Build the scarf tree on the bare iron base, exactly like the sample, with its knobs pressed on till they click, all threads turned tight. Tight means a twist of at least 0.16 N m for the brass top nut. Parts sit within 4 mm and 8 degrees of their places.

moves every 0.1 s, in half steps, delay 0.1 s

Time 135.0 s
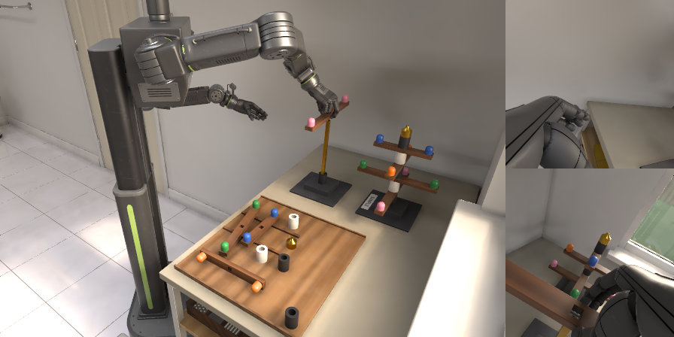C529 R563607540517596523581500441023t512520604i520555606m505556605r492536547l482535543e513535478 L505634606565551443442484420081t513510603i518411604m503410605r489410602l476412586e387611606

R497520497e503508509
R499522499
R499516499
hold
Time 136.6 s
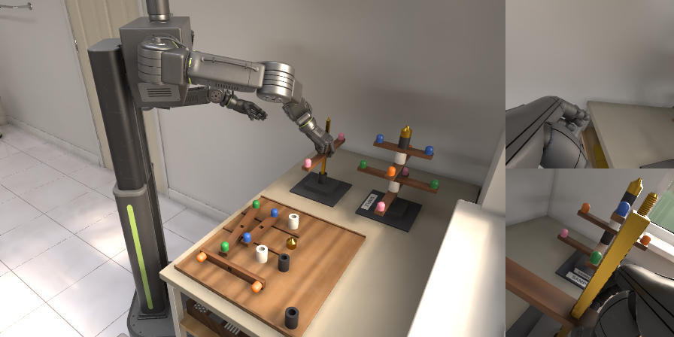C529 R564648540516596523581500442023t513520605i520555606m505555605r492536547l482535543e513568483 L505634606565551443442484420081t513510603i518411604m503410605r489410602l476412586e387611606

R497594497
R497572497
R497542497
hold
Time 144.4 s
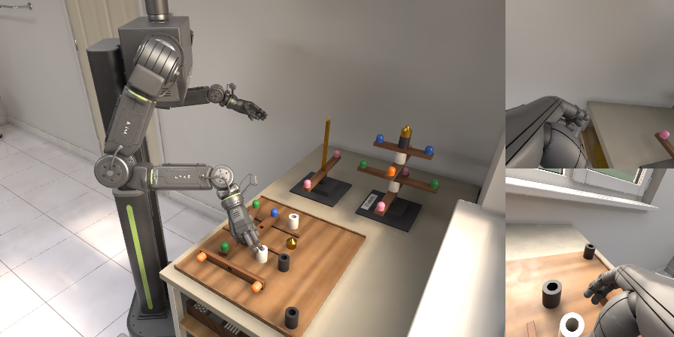C529 R503666444545589504508500400050t513508605i520571606m505570606r492534555l482533549e406618465 L504634606565551443442485420081t513510603i518411604m503410605r489410602l476412586e387611606

R517552503m500495500e524508491
R513540502t500503500i500495500m500494500
R508526500t500504500m500494500
R503512500i500494500m500494500
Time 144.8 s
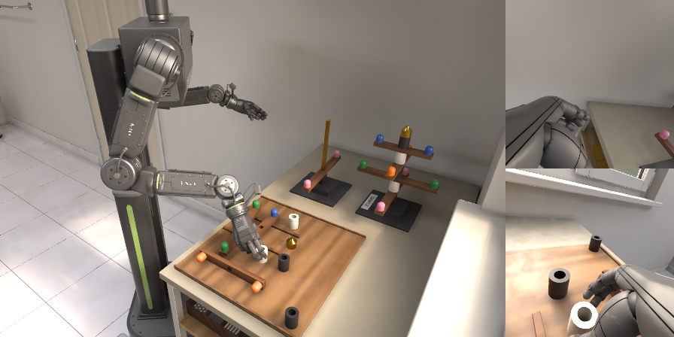C529 R505673444545589503508500400042t513511605i520567606m505564606r492534555l482533549e409619464 L504634606565551443442485420081t513510603i518411604m503410605r489410602l476412586e387611606

Rt500504500i500493500m500494500
Rt500505500i500493500m500494500
Rt499505500i500493500m500494500
Rt499503499i500493499
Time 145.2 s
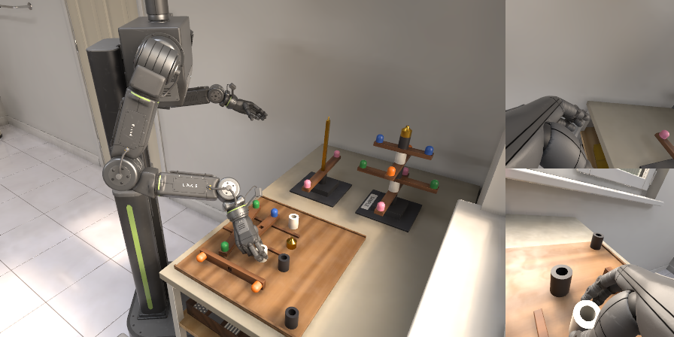C529 R506675444545589504508500400030t513516605i520559606m505557606r492534555l482533549e410619464 L504634606565551443442485420081t513510603i518411604m503410605r489410602l476412586e387611606

Rt499500499i500493499m500500499
Ri500493499m500500499
R501496501t500507499i500498499m500496498
R511476506t501515498i499498499m500493498r500500498l500500499
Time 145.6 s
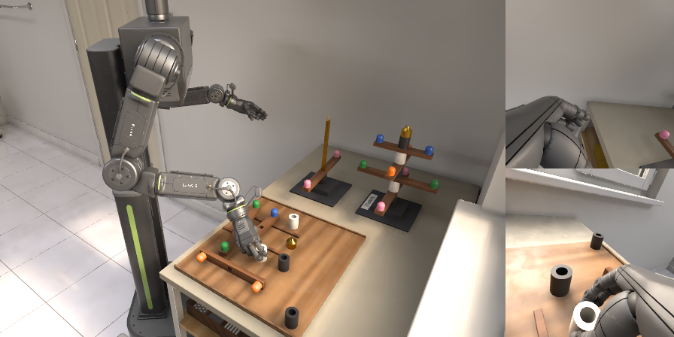C529 R506675444545589504508500400026t512515604i520552605m505556605r492534555l482533549e410619464 L504634606565551443442485420081t513510603i518411604m503410605r489410602l476412586e387611606

R526452513t502516497i499498499m500492498l500500498
R552430526500490500500i499496499r500500497
R572416539500476500500m499491497l501500498e549508473
R583412551500464500500r500500498l501500498e558506459
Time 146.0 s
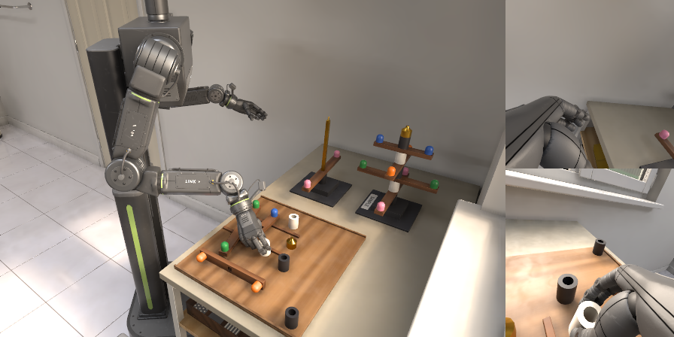C529 R509668446545589504509500400023t513519604i520552605m506556606r492534554l482533548e412620464 L504634606565551443442485420081t513510603i518411604m503410605r489410602l476412586e387611606

R585412555500458500500t500514497i499494498m499490496r500500498e564502454
R580416559501454499500t500515497i499493498m500489496r500500498l500500498
R575420559501452499500t500516496r500500498l500500498
R570426560501450499500r500500498
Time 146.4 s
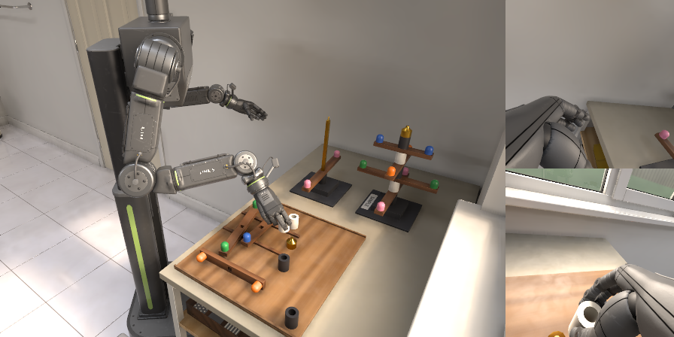C529 R525652457542589516534500406022t514519604i520552605m505555606r492533551l483533546e426621456 L504634606565551443442485420081t513510603i518411604m503410605r489410602l476412586e387611606

R565430563500450500500t500517496r500500498l500500498
R562434563500450500500r500501498l500501499
R558436564501452499500e576480456
R556440565501452499500e578476454
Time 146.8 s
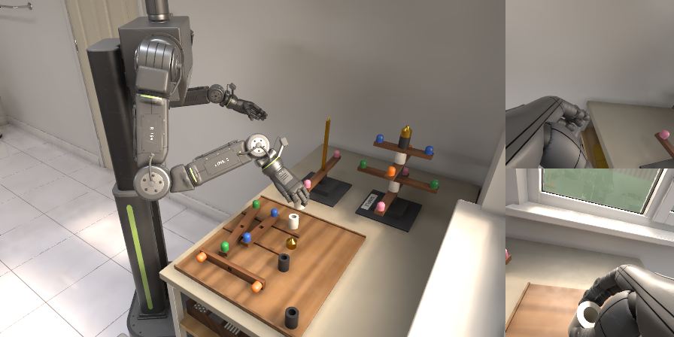C529 R536640468536589527560500420022t514519605i520551605m505555606r492534548l482534544e438619450 L504634606565551443442485420081t513510603i518411604m503410605r489410602l476412586e387611606

R552442567501452499500
R550444568501450499500t499517495i499495498m500489495r499501499l500501499
R549444572501450499500
R549444575501450499500
